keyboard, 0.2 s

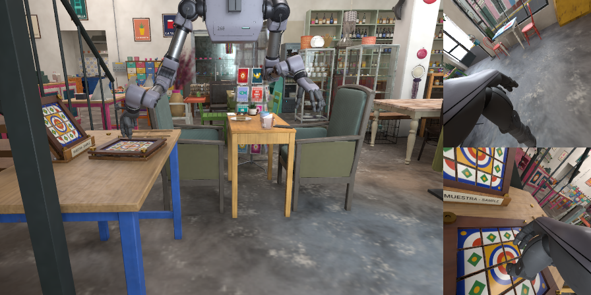R -445 300 1298, 0 100 0, -61 0 79, 39, tips 15 19 124, 23 74 125, 5 74 125, -11 40 66, -27 37 59. L 388 179 1307, 0 100 0, -52 0 85, 96, tips 15 12 123, 26 -105 124, 5 -106 125, -16 -106 122, -40 -102 103. Base. Camera 1162, 0 27 96, 100 1 0

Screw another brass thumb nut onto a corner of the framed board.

R> a38 w42 q7 x1
